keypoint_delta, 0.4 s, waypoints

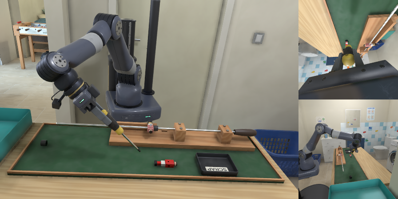R -108 370 631, 68 73 4, -23 16 96, 31. Base. Camera 1332, 3 42 91, 100 -8 0

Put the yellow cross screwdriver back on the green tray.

R478563492499500502517484497 B500500500
